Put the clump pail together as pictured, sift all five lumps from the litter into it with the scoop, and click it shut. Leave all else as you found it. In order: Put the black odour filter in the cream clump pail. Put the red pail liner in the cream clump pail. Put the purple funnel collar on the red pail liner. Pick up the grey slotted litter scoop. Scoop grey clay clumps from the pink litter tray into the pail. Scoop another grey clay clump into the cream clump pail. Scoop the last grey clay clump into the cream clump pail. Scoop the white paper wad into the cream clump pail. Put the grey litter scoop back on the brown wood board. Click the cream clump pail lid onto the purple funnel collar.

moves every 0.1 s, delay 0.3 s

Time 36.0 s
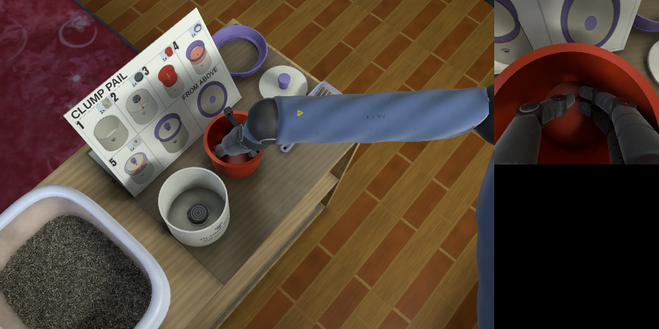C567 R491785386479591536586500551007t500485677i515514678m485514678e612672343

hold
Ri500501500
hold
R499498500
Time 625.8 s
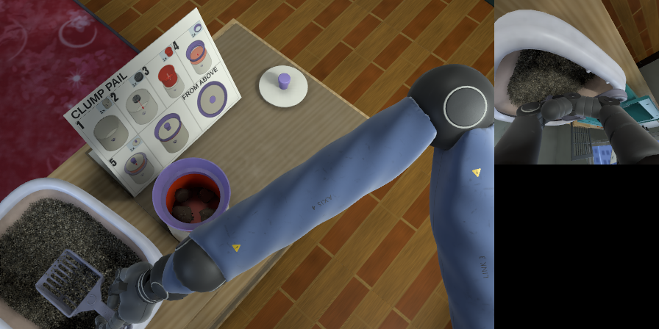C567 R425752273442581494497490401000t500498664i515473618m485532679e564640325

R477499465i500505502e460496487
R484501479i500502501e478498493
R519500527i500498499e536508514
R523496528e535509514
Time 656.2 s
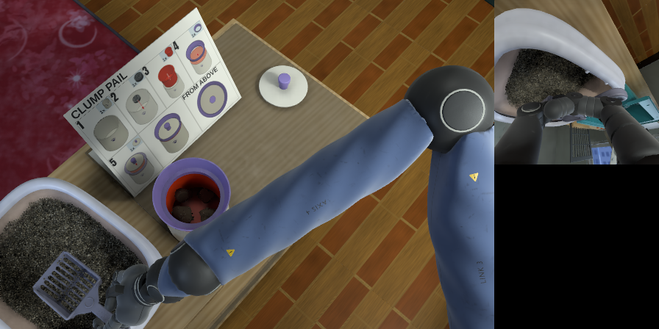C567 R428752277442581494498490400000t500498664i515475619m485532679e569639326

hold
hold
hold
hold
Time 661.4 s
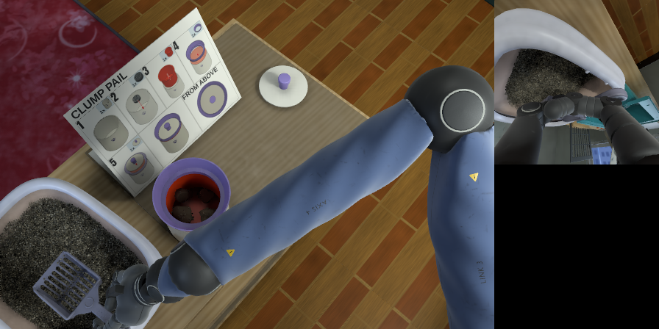C567 R428752277442581494498490400000t500498664i515475619m485532679e569639326

hold
hold
hold
hold
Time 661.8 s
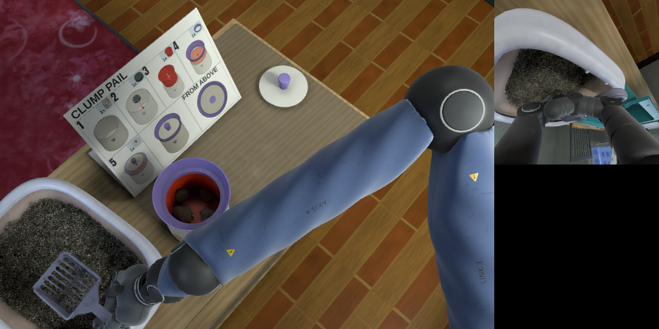C567 R428752277442581494498490400000t500498664i515475619m485532679e569639326

hold
hold
hold
hold
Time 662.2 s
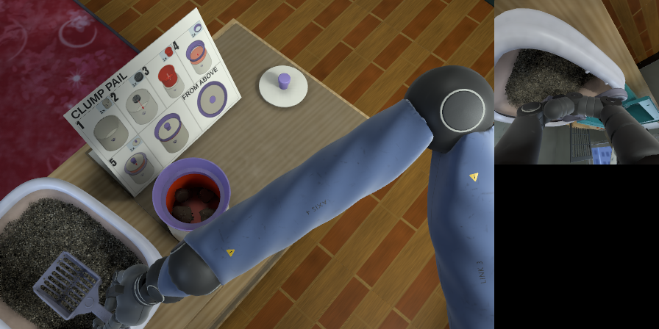C567 R428752277442581494498490400000t500498664i515475619m485532679e569639326

hold
R496494504495504495500
R491490509490507491500
R489487511487509490500
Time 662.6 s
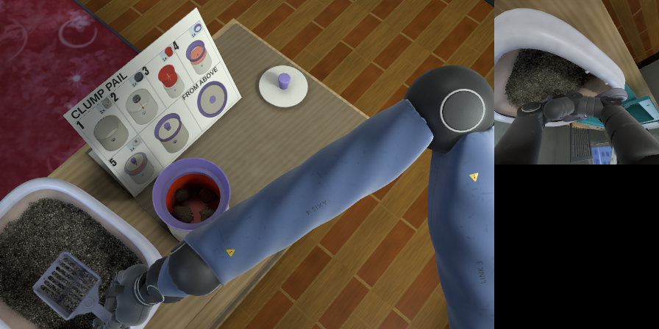C567 R428752277442581494498490400000t500498664i515475619m485532679e569639326

R489487511487509490500e492503499
R490487512488509489500e490502499
R490488511488509489500e488505500
R490488511487509490500e488507501
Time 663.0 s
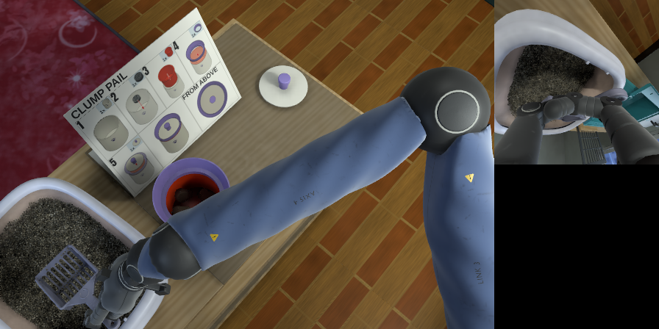C567 R424748281452586486484475405000t500498664i515475619m485532679e566639325

R490489512487509490500
R489488512488509490500
R489488511488509490500
R490488511488509490500
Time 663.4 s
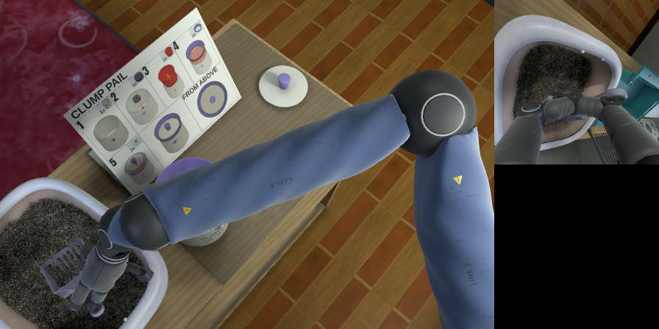C567 R421744286461589476469463412000t500498664i515475619m485532679e563640325

R491489512488509490500
R490491511489508491500
R491497509490507492500
R494507507494506494500
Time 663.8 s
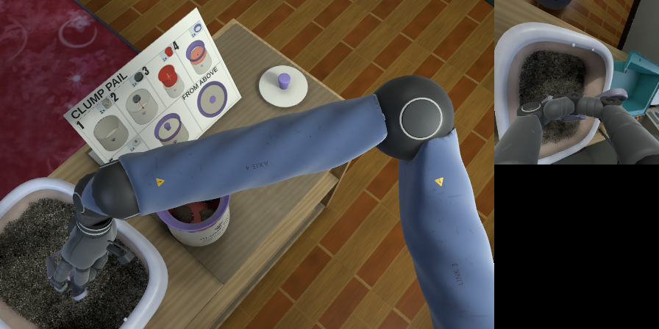C567 R417740291470589465452454426000t500498664i515475619m485532679e557644325

R497517505498504497500e492511502
R500527502502502500500
R501531501505500502500
R500531500506499503500
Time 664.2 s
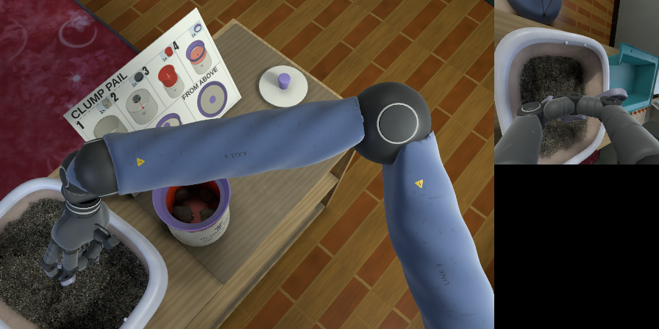C567 R414741295475587457440451437000t500498664i515475619m485532679e551648326

R498528499507499503500
R497526498507499503500e495508502
R497523498507499503500e495506501
R496522499507499504500e493506500
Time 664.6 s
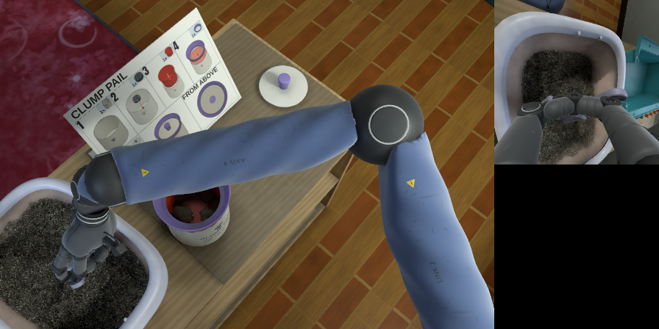C567 R414755296473589463442454433000t500498664i515475619m485532679e549654328

R495522500507498504500e493507500
R492519504508497504500e491505498
R488516507509495505500
R486513508510494506500
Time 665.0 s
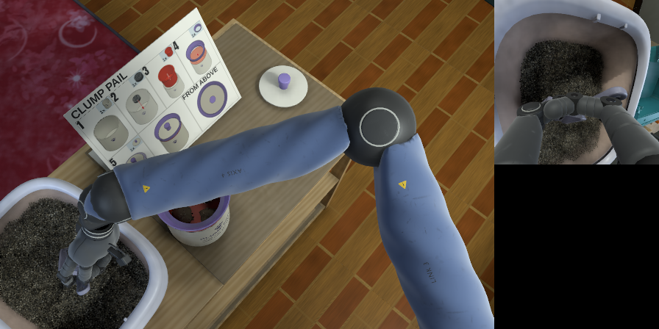C567 R412765296469591471445459427000t500499664i515475619m485533679e547655328

R486512509510494505500
R485512510509493506500
R484513509509493506500
R484513505509494506500
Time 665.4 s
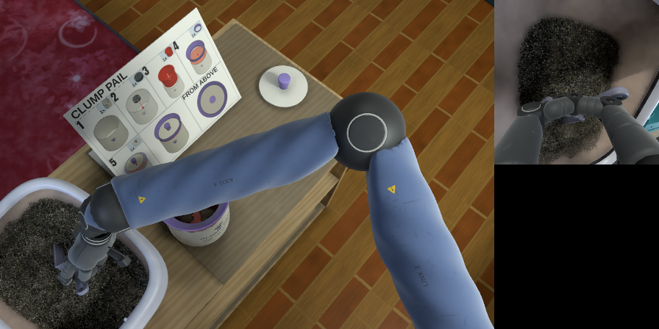C567 R408771300466592479453464419000t500499663i515475619m485533679e544656326

R484510501509496506500e487503495
R486508499510499507500e492500496
R490506499512502509500e495499497
R492505498514503510500
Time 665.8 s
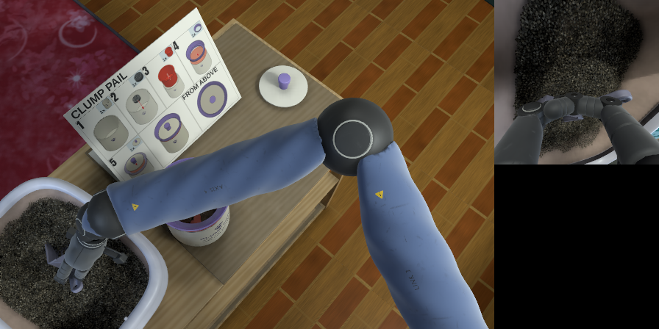C567 R400777303459591488465472411000t500501662i515475619m485534679e538657324

R494504498515503511500
R494504499516503511500
R495505500517503512500e490501495
R495505500517502512500e489502495
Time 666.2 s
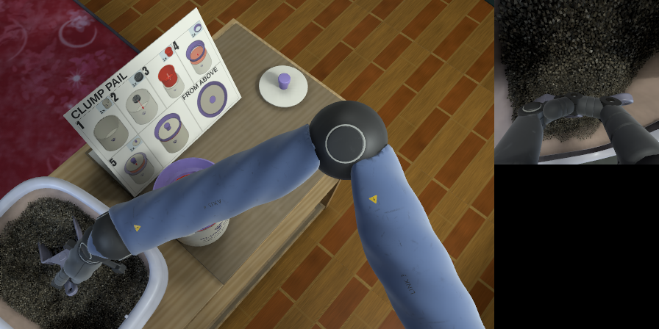C567 R397780303450586503465483408000t500501662i515475619m485534679e537656323

R495504501516501511500e489505496
R496500500514500510500
R496494496511500508500e496511503
R498487492507499505500e502513507
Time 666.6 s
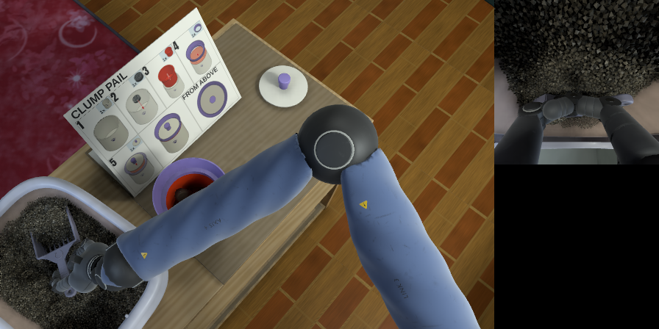C567 R394782305438575523463499407000t500501662i515474619m485534679e533656321

R500482486e504505505
R503477484501499500500
R505475482500497500500
R511475481500494499500
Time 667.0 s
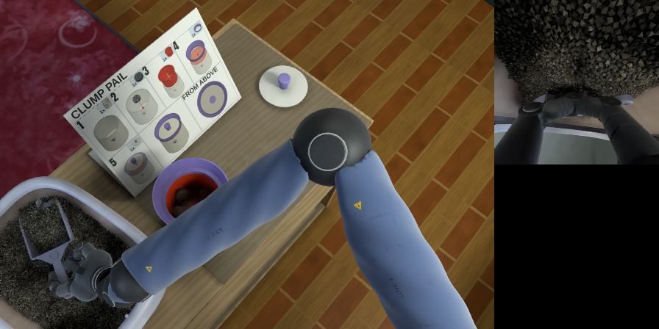C567 R393778303431566531464507407000t500501662i515474619m485534679e532658322

R518474481499492498500e523484504
R523472481498491498500e530482506
R525472480497490498500e534484508
R526473480497489497500e535487509
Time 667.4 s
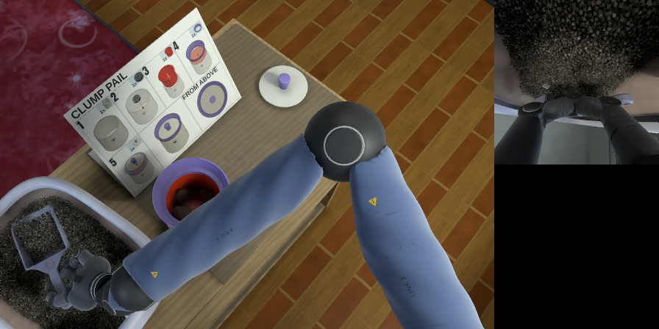C567 R396769296431567527470507405000t500501662i515474619m485534679e536654322

R528475479497489497500e535489509
R531478480497490497500e536490508
R535483481498491497500e536492508
R538486481498492498500e536494508
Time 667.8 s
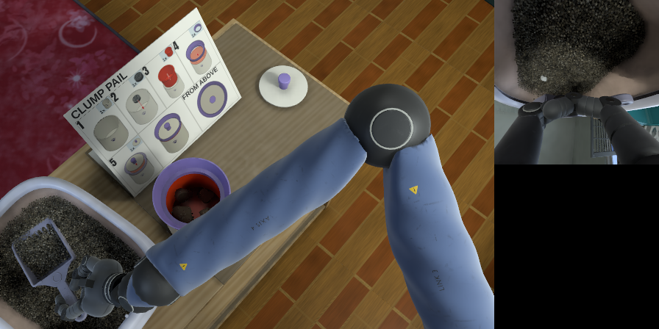C567 R408758287430571512485503401000t500501662i515474619m485534679e553644324

R538489481498494498500e534495508
R525492487499496499500e522498505
R509497494
hold
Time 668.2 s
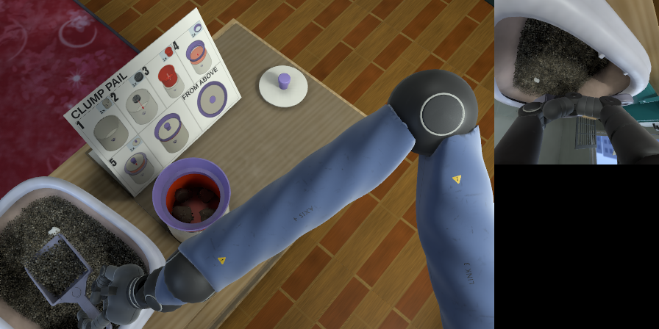C567 R423752279432573503496500400000t500501662i515474619m485534679e567640326

hold
hold
hold
R499498497
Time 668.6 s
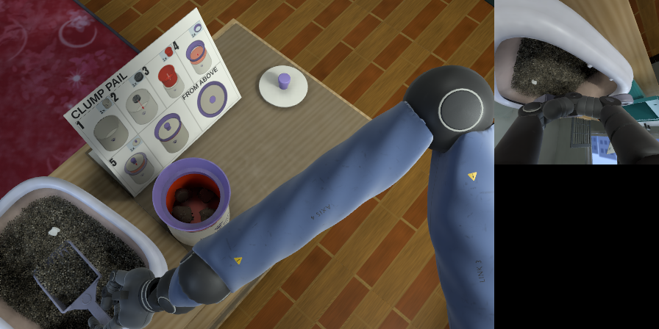C567 R426752278433574501498500400000t500501662i515474619m485534679e569640326

R493498489
R490499485
R507499507500500500500e512504505
R524499529499500499500e539508514
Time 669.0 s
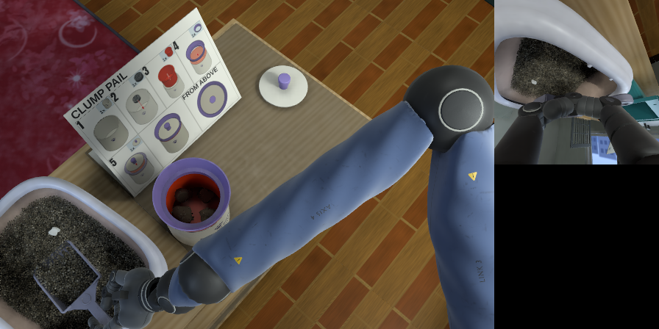C567 R425751277433574501498499400000t500501662i515474619m485534679e569640326

R509498507498500498500e511503504
R478499465497500496500e460494485
R481500472497500495500i500501501e470495489
R516500519497500495500e527505510
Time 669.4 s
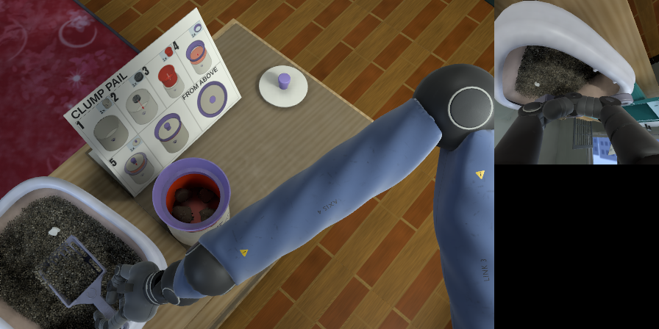C567 R429751281434575499498497400000t500501662i515474619m485534679e573640328

R531497535497500496500i500502502e542509517
R502498494497500497500e492502499
R473500460498500497500i500502501e454495484
R491501488e490500497
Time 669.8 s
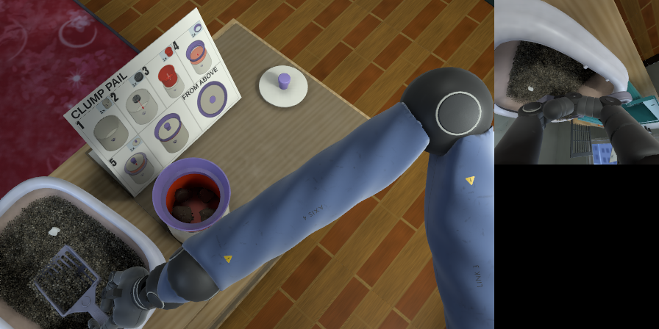C567 R430752281439579496497493400000t500500663i515475619m485534679e573639327

R524498533500500499500e543509516
R518496519e524507511
R482498471e466498489
R479500471e469497490
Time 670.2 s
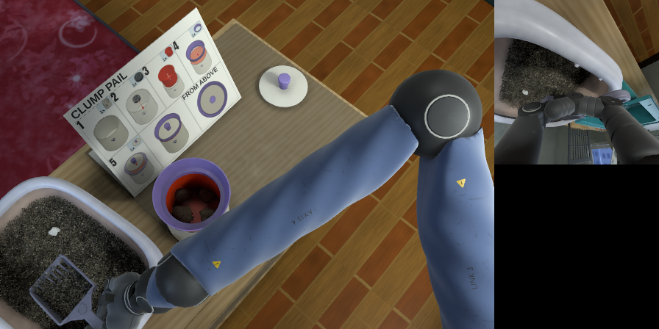C567 R428752279442582495497491400000t500500663i515476620m485534679e571639326

R512500518i500497498e526506510
R524497530i500496498e539509516
R495497489i500495497e488501497
R475500464i500496498e460496487
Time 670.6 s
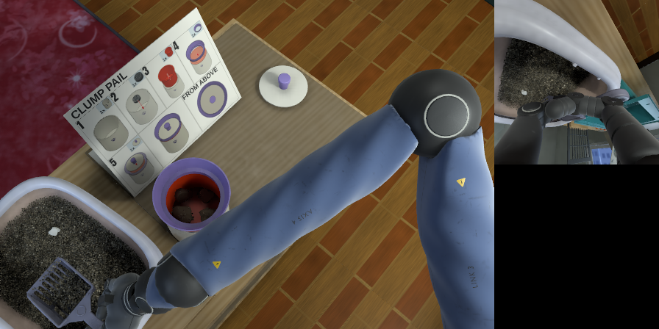C567 R425753274443582494497491400000t500499664i515476620m485533679e563638323

R497501498i500498498e502502502
R525498533i500500499e542509517
R510497509e512505506
R477499465e461497487
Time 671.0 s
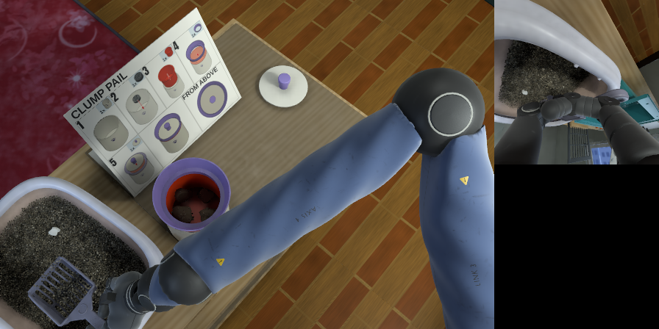C567 R425753275443582494497491400000t500499664i515472618m485533679e565638324

R483501478e478499493
R518499527i500504502e535507514
R523497528i500505502e535508515
R492498484i500506502e482500496
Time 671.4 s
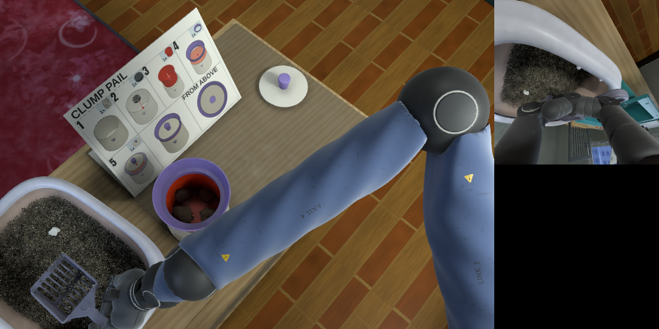C567 R424752272442581493497490401000t500499664i515473618m485533679e565638324

R477501467
R491500489i500501501
R508498509i500497500
R510497509
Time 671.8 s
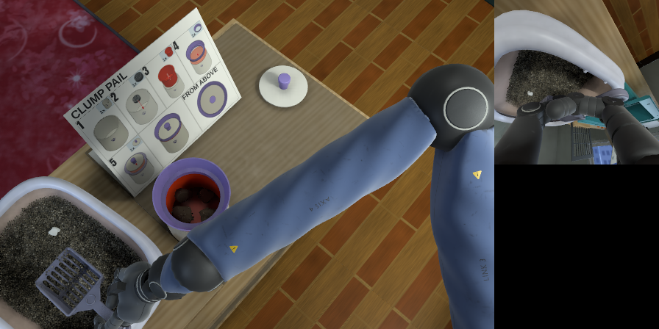C567 R425752274442581494497490401000t500499664i515478620m485533679e564638324

hold
hold
hold
R499499498
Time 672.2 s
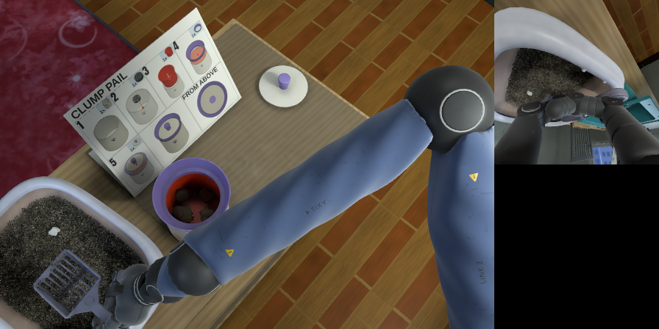C567 R428752277442581494497490401000t500499664i515476620m485533679e568639326

hold
hold
hold
hold
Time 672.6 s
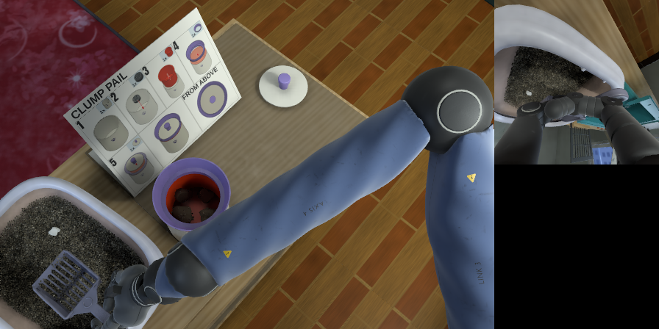C567 R427752277442581494497490401000t500499664i515476620m485533679e568639326

Ri500499499
Ri500498498
Ri500497497
Ri500498497
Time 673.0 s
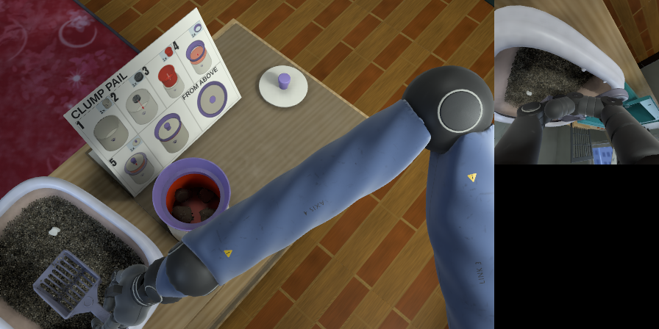C567 R427752277442581494497490401000t500499664i515476620m485533679e568639326

Ri500499498
Ri500501500
hold
hold
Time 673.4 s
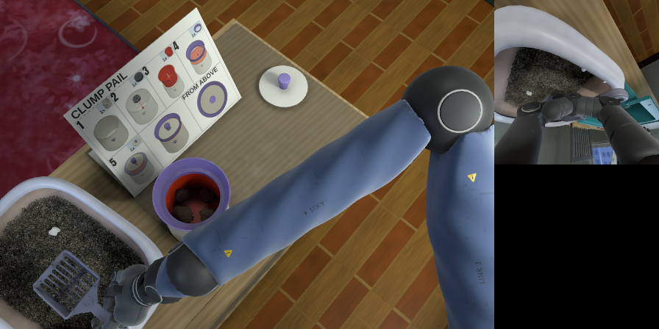C567 R427752277442581494497490401000t500499664i515474618m485533679e568639326

hold
hold
hold
hold
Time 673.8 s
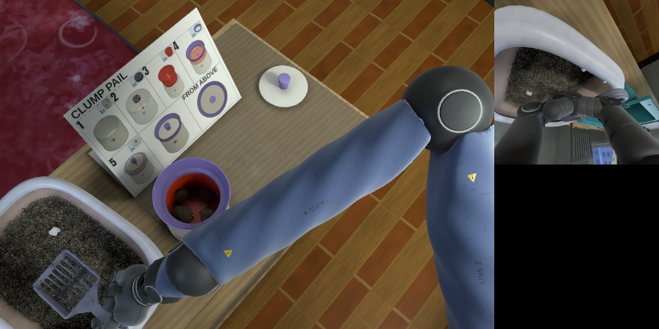C567 R427752277442581494497490401000t500499664i515474618m485533679e568639326

hold
hold
hold
hold
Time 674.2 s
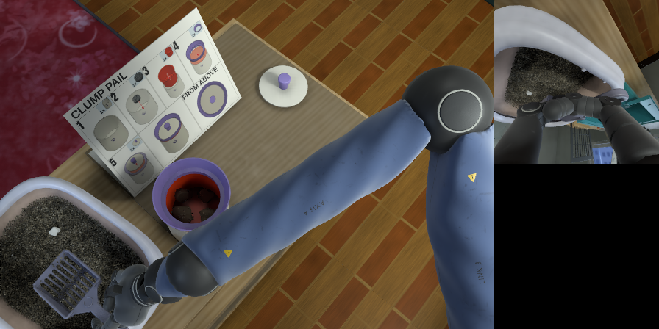C567 R427752277442581494497490401000t500499664i515474618m485533679e568639326

hold
hold
hold
hold
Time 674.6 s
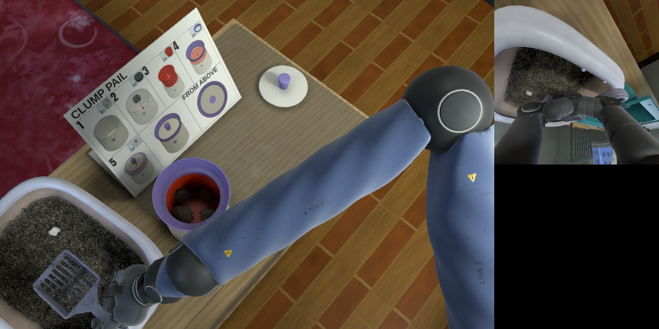C567 R427752277442581494497490401000t500499664i515474618m485533679e568639326

hold
hold
R499498500499500499500
R493494505495503495500
